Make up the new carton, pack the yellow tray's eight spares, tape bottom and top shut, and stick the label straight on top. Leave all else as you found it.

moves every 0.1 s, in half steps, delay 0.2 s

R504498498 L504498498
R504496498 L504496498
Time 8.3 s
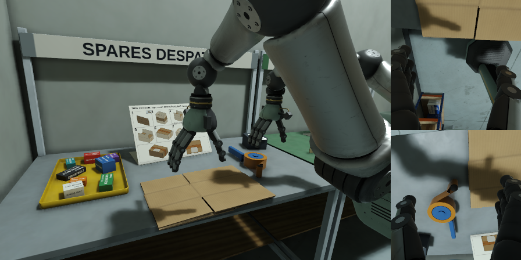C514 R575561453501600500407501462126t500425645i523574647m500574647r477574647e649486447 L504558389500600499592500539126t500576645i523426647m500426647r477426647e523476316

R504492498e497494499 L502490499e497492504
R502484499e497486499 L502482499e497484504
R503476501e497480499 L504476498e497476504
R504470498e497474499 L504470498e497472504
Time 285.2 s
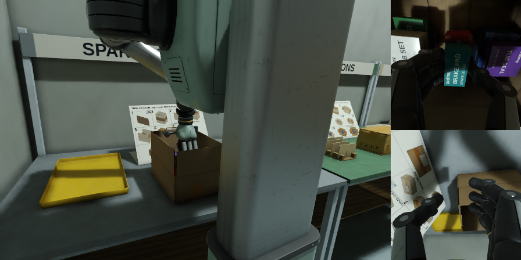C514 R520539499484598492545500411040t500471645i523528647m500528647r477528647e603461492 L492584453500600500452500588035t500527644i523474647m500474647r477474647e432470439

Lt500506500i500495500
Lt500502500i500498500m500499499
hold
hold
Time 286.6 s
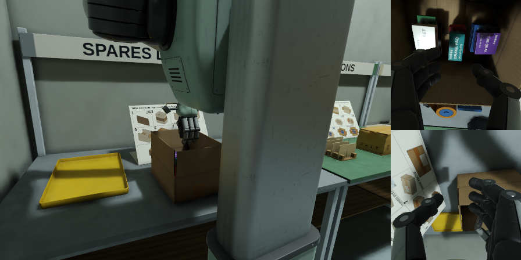C514 R520539499484598492545500411040t500471645i523528647m500528647r477528647e603461492 L492556453500600501452499588048t500534645i523468647m500468646r477468647e428451435

L498450496
L498482496
hold
hold
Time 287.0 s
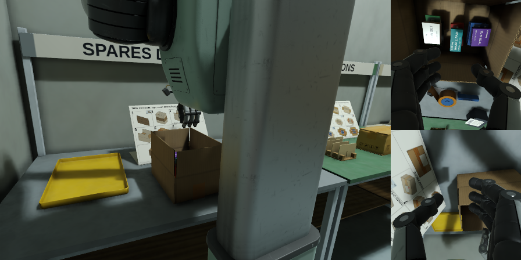C514 R520539499484598492545500411040t500471645i523528647m500528647r477528647e603461492 L492545453500600501452500588048t500534645i523468647m500468646r477468647e427443431

hold
hold
hold
L498500496
hold
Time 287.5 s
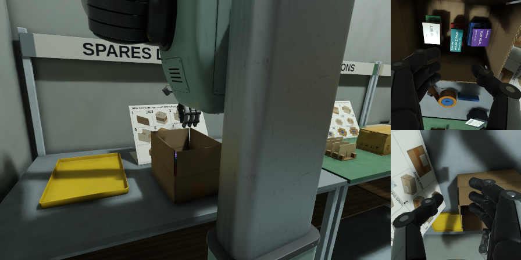C514 R520539499484598492545500411040t500471645i523528647m500528647r477528647e603461492 L492545453500600500452500588048t500534645i523468647m500468646r477468647e427444432

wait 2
B497499500
B487498501
B472495502
B459493503
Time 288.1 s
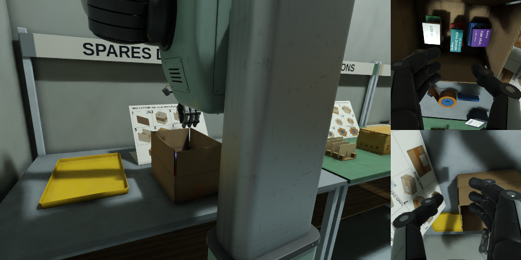C514 R520540499484598492545500411040t500471645i523528647m500528647r477528647e604461490 L492546452500600500452500588048t500534645i523468647m500468646r477468647e428444430

B450491504
B443490505
B443489505
B446490504
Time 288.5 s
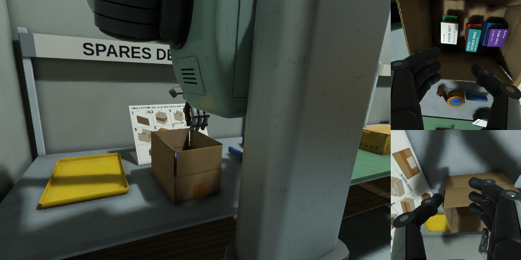C514 R531539482484598492546500411040t500471645i523528647m500528647r477528647e616461474 L503545436500600500451500587048t500534645i523468647m500468646r477468647e441443412

B452491504
B462493503
B475496502
hold
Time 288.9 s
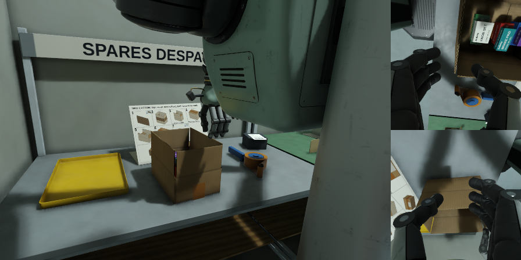C514 R544539464484598492547500412040t500471645i523528647m500528647r477528647e627461459 L517545417500600500450500586048t500534645i523468647m500468646r477468647e453444394

hold
hold
hold
hold
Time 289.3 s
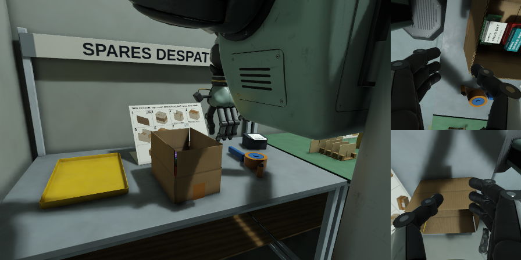C514 R546539461484598492547500412040t500471645i523528647m500528647r477528647e628461456 L519545414500600500450500586048t500534645i523468647m500468646r477468647e454444391

hold
hold
hold
hold
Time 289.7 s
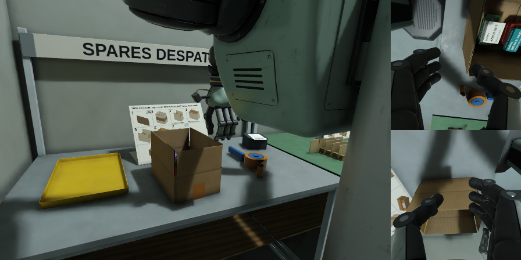C514 R546539461484598492547500412040t500471645i523528647m500528647r477528647e629461456 L519545414500600500450500586048t500534645i523468647m500468646r477468647e455444391

hold
R453506491e454482513 L463500521504500495500t500499500i500501500m500501500r500502500
R407512483e407462523 L428500544505502491500t500496500i500505500m500504500r500505500
R385516483e388472523 L408502552505502488500t500492500i500508500m500508500r500508500
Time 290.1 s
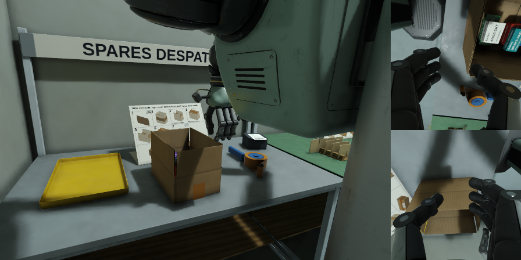C514 R545540461484598492547500412040t500471645i523528647m500528647r477528647e625460457 L518546415501600501450500587048t500534645i523468647m500468646r477468647e452444390

R385516483501498498500e388492517 L405504553506502490500t500489500i500511500m500510500r500510500
R391516483500498500500e393504511 L412504554506502490500t500489500i500512500m500511500r500512500
R397518485e391510504 L419502554506502490500t500489500i500512500m500511500r500512500
R404522486e395512497 L423506550507500492500t500489500i500510500m500511500r500511500
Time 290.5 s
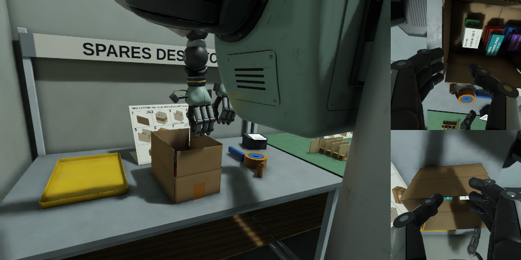C514 R520544458485599492548500412040t500471645i523528647m500528647r477528647e600456461 L498547427509600504451501587032t500526645i523477647m500476646r477476647e437447380

R412532485e402520492 L431518544507500492500t500496500i500505500m500504500r500505500
R445558490 L457552526t500496500i500504500m500504500r500504500
R480580496 L479578509m500501500
R518562510 L484562491t500491497i500505498m500505499r500505498
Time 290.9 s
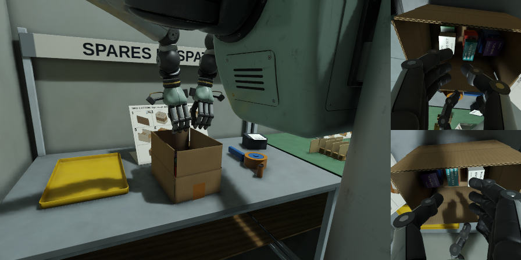C514 R500550456485599492548500412040t500471645i523528647m500528647r477528647e581461460 L483550438515599508451501587012t500516645i523487647m500486646r477487647e431452376

R543526521 L470526480t500498500i500501500m500502500r500501500
R551504523 L461504472503500500500t500497499i500502499r500502499
R545496518 L461496472t500492497i500505499m500504499r500505499
R513462503 L486462488t500487494i500507497m500507497r500507497e495474485
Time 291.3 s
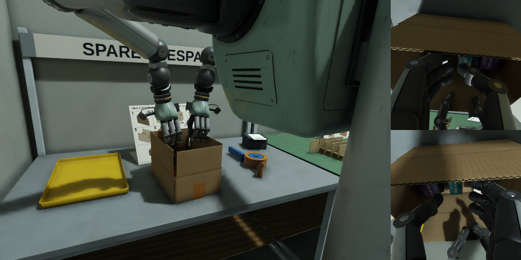C514 R504561459485598492548500412040t500471645i523528647m500528647r477528647e586466462 L477561436515598508452500588005t500512644i523490646m500489646r477490646e427457372

R479424490501496498500 L517426504499498502500t500492497i500505498m500505498r500505498
R462420499503478503500 L535422496497482497500t500505503i500496501m500498501r500496501
R456440515503458508500 L542442478495460490500t500507504
R440466533507438514500 L551472459492438485500i500495502
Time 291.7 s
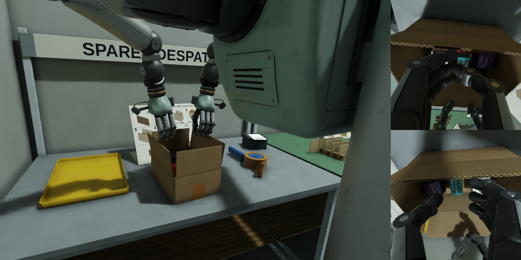C514 R504551460484598492551501414040t500471645i523528647m500528647r477528647e586459461 L476551435516598509449500586000t500505641i523495644m500491645r477496644e426451369

R424488545511420518500e433482482 L560498446487420481500i500498501r500497501
R417498550514412520500 L564508441486412480500e482532487
R417500550517412523500 L564508441485412477500e485530487
R420500550519412524500 L566506441482412474500e485532487
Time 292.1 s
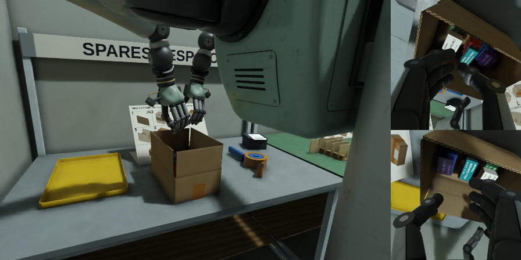C514 R490545468479597488586512450040t500471645i523528647m500528647r477528647e573455457 L488547426521597512414513550004t500511645i523490647m500490646r477490646e422455365

R422500551520412525500 L568506440480412475500e488534492
R420498550522414527500 L566506441478414473500e491534495
R428500547522420527500 L560508446480420475500e496530499
R455498528514450517500 L537504466487450484500
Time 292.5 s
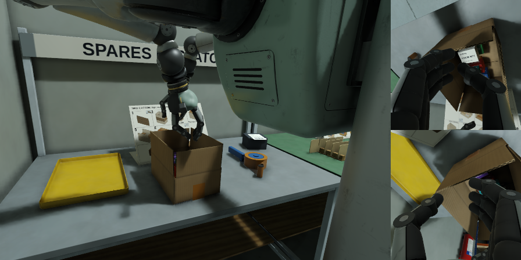C514 R471546480472594483594531515040t500471645i523528647m500528647r477528647e553457449 L502548413529594516406532485004t500512645i523489647m500490646r477490646e420461364

R486498507506482508500
L505498497498498499500
R508500499
R507508498 L503506500
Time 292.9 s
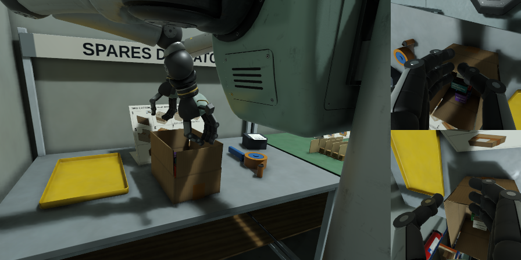C514 R462545485468593481581537545040t500471645i523528647m500528647r477528647e547461445 L508549407533593519419538455004t500512645i523489647m500490646r477490646e420464364

R508546494500502500500 L500546497500502500500
R510584488500504500500 L497584495500504500500
R513576485500504500500 L494574500
R514540480 L492542509
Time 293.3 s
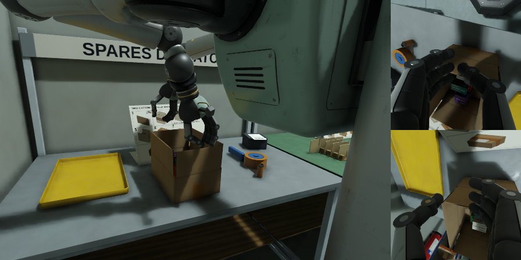C514 R463552484467593482581537544040t500471645i523528647m500528647r477528647e547466447 L508556407533593518418538456004t500512645i523489647m500490646r477490646e420471364

R519514472504502501500 L491516516497500500500
R523502464507502504500 L488502524494500498500
R524496463510500506500 L487496531491500495500
R523500461510500506500 L484500534490500494500e505494510
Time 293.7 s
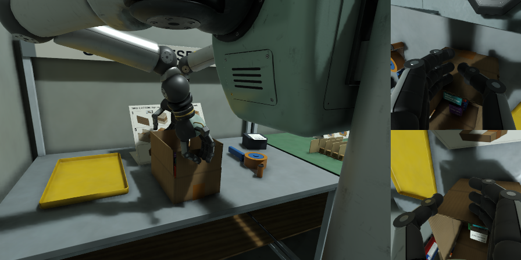C514 R466561480466593484582537544040t500471645i523528647m500528647r477528647e555465451 L506565409534593516418537456004t500512645i523489647m500490646r477490646e419475364

R521504463510500506500 L483504535490500494500
R521508463509500505500 L483508535488500495500r500500501
R520512462509500505500 L485510532490500497500
R519516466509500505500 L487512531491498495500
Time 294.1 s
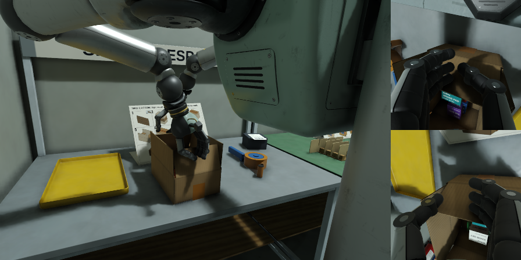C514 R470562473462592492580537547040t500471645i523528647m500528647r477528647e565461456 L502566416538592508420537453004t500512645i523489647m500490646r477490646e421474366

R518520470507500504500r500499500 L488516526491498495500
R513522472506500502500 L488520524493500496500r500499500
R512526476504500501500 L490524521496500499500
R511528481 L491524516
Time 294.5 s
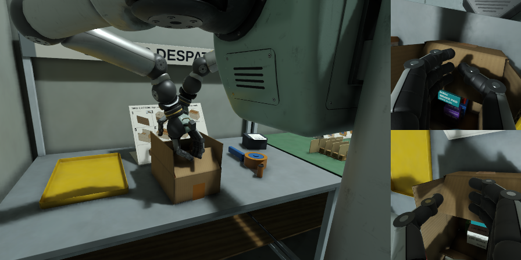C514 R473565467458591499578537550040t500471645i523528647m500528647r477528647e569462457 L500569422542591501421537450004t500512645i523489647m500490646r477490647e423476369

R510528482r500501500 L494522513r500499500
R507526485 L495522509
R506526490r500502500 L498522506
R505524491500500500500r500503501 L499518504
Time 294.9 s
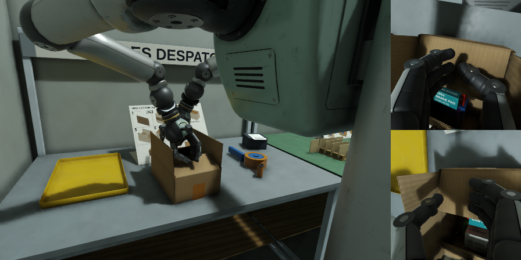C514 R475570463458591501578536551040t500471645i523528647m500528647r477526646e570465458 L498574425542591499421537450004t500512645i523489647m500490646r477489646e424479371

R504516493 L500512503
R504508495r500504501
Rr500504501 Lt500502501r500501500
Lt500503501
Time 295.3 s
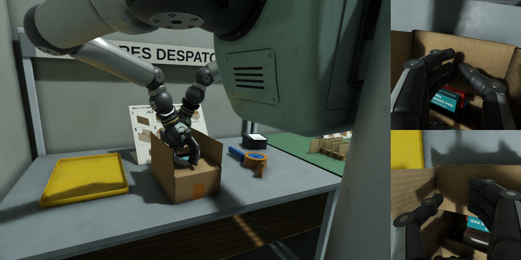C514 R475574462458591501578536551040t500471645i523528647m500528647r477526646e570466458 L497577426542591499421536450003t500510644i523489647m500490646r477489647e425480372

R501496498t500498500i500501500m500501500r500506501 L503492497t500504501m500499500r500501500
R500456503t500495500i500505500m500505500r500511501 L508454491r500499500e494474495
R498414506t500491500i500508500m500508500r500516501 L513412482t500505502r500499500e488448490
R499392504t500489500i500511500m500511500r500520500 L514392475t500501500e486440483
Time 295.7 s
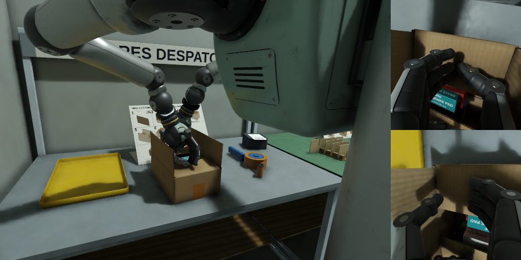C514 R476572462458591500578536551041t500470645i523529647m500529647r477527646e571464458 L497575426542591499422536450004t500511644i523489647m500490646r477489647e424478371

R502396501498502499500t500488500i500512500m500512500r500520499 L511394478e486446483
R506418500491514498500t500487500i500512500m500512500r500512499 L498416493504500493500e484464473
R514450493484530494500t500487500i500512500m500512500 L482446511509500484500t500499500
R519478487477544490500t500487500i500512500m500512500r500504500 L463472531515498476500
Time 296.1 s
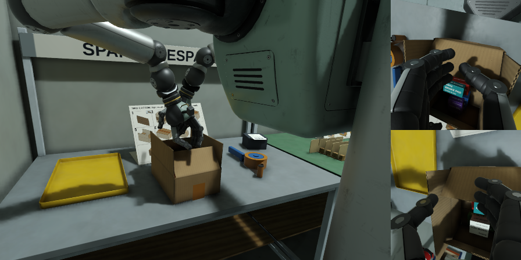C514 R475550463458591501579537549064t500459645i523540647m500540647r477549647e574452457 L499553422543590501422537450007t500513645i523489647m500489646r477489647e421467365

R523498483471554488500t500487500i500512500m500512500r500506501 L452488543521498473500
R527508478469556487500t500487500i500512500m500512500r500509501 L448496545523498473500
R531508476469558487500t500488500i500512499m500512500r500510500 L448498545523496473500
R530506478472558487500t500486500i500511500m500511500r500511500 L451498545523496473500
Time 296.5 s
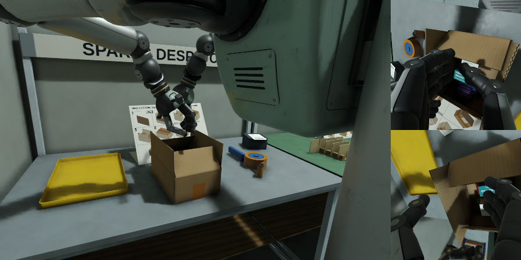C514 R479547461464593497593536511093t500445645i523555647m500555647r477556647e576453458 L491548430558581512431556455006t500513645i523489647m500489646r477489647e414472354

R531506479475560486500t500489500i500511500m500511500r500511500 L451496545523496473500
R531508479476560485500t500488499i500509499m500510499r500510499e494512500 L450496546523496473500
R530508478476560482500t500487497i500511497m500511497r500511497 L450498546525496474500
R530506478477560480500t500489496i500511495m500511495r500511495 L450498546525494474500
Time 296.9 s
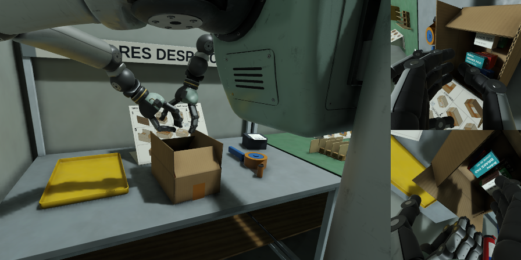C514 R486549456471596493589524462122t500430645i523570647m500569647r477570647e578456459 L480547440572564526446576465006t500513645i523489647m500489646r477489647e412479347

R530506478479560482500t500489495i500510495m500509495r500509495 L451498548525494474500
R530508478482560482500t500493496 L451498548525494474500
R528508479483556483500t500496497 L455498543524494476500
R519504487489536488500 L475498526515496486500
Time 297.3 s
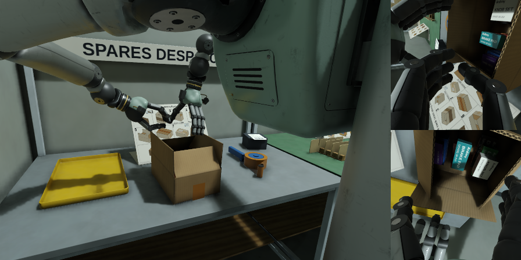C514 R492550451480597488564504424126t500418641i523581642m500581642r477581642e578460460 L468547452582542539464591478006t500513645i523489647m500489646r477489647e413488347

hold
Rt500499500
hold
hold
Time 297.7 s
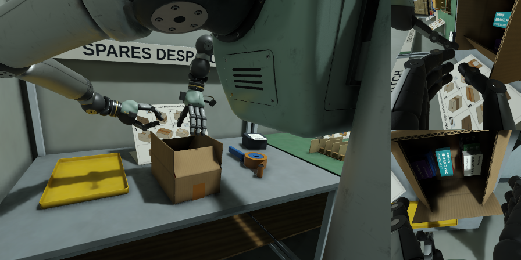C514 R495551449484598486546495411126t500416640i523583641m500583641r477583641e578461460 L463546457584531544472595486006t500513645i523489647m500489646r477489647e414492348

hold
R504498501
R506498500 L507498501
hold
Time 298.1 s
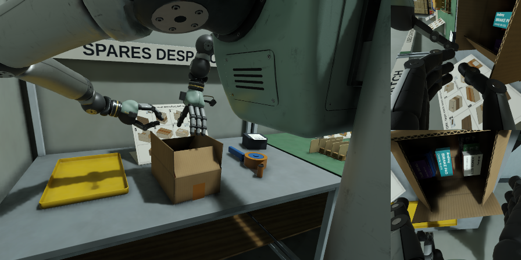C514 R495551449485598486547495412126t500415640i523583641m500583641r477583641e578461460 L463546457584531544472595486006t500513645i523489647m500489646r477489647e414492348

hold
hold
R499544502500496500500 L497506495500496500500
R495588503500494500500 L494514492500492500500
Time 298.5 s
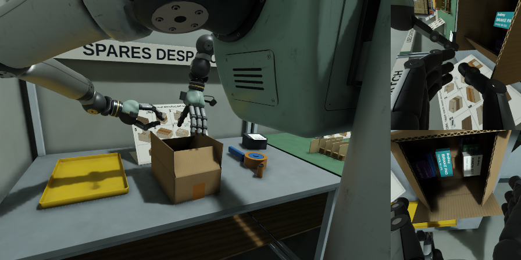C514 R495551449484598486547495412126t500415640i523583641m500583641r477583641e578461460 L464546457584531544472595486006t500513645i523489647m500489646r477489647e414492348

R497592500500494500500 L494516495
R500572500e484540497 L498510496
R504564498e486532498 L503508497
R504562498t500501500i500499501 L504508498
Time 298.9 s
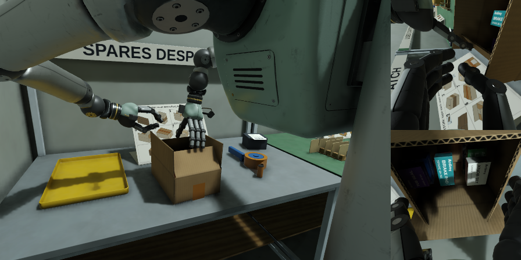C514 R494567450485598485550494414126t500415640i523584641m500583641r477583641e574471460 L462549456583531547473595485006t500513645i523489647m500489646r477489647e414494346

R504550498 L507510501
R504536498i500497502 L507514504t500498500i500502500m500501500r500502500
R504524498i500496502 L509514505t500495500i500505500m500504500r500505500
Rm500501500r500501500 L513514506t500495500i500505500
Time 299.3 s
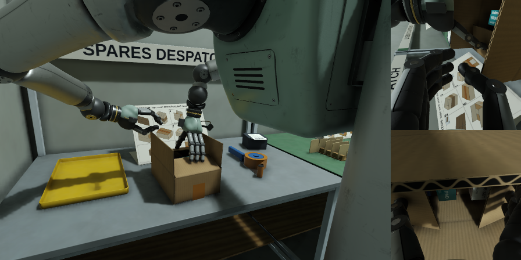C514 R494578450485598485550495414126t500415639i523586640m500583641r477583641e572476459 L463551456583531547473595485006t500513645i523490647m500489646r477489647e415495347

R503508500t500504502i500496502m500499500r500499500 L522512511t500495500i500505500m500504500r500505500e508506518
Rt500507503i500495502m500497501r500498501 L529510515t500499500i500501500m500502500r500501500e510506522
Rt500508504i500494503m500496502r500496502 L534510519t500494497i500504498m500504498r500504498e513510525
Rt500509505i500493504m500497502 L538514520t500485492i500509496m500511496r500509496e516514524
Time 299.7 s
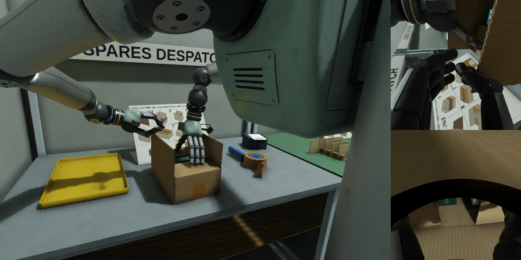C514 R494580450485598486550495414126t500415639i523585640m500582641r477582641e572477459 L466554458583531547473595485000t500506644i523495647m500491647r477494647e416496350

Rt500513506i500491504m500496502r500496502 L537520521t500476485i500514493m500516493r500514493e518516526
Rt500512505 L537522521t500476484i500513493m500518492r500513494
Rt500509504i500493504m500498501 L534524519i500508496m500520491r500508496
Rt500504502i500495503m500501500r500501500 L532522515t500482488
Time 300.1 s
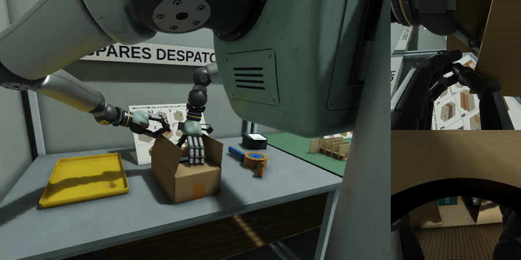C514 R494580450485598486550496414126t500418641i523584640m500578643r477579643e572477459 L473557462582531547473595485000t500499641i523505642m500489648r477504642e419499355

Rt500501500i500496502m500502499r500502499 L522514508t500487492i500500501m500522491r500500501
Rt500499500i500496502m500503499r500503499 L513506503t500490494i500498502m500521492r500498502
Rt500498499i500497501 Lt500495497i500495503m500519493r500496503
R504504498t500498499m500502499r500502499 Lt500512505i500487506m500510497r500488506
